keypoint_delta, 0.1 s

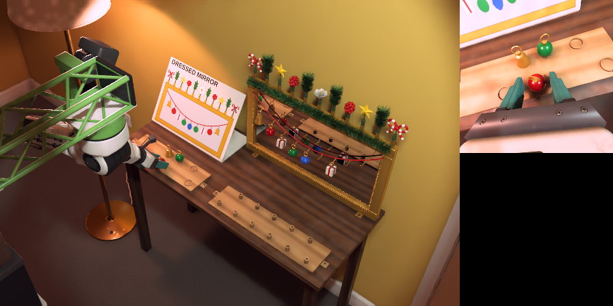R -283 1511 1555, 52 71 47, 67 0 -74, 52. Base. Camera 1545, 0 69 73, 100 0 0

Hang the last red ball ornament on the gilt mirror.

R504504503500500499500500499
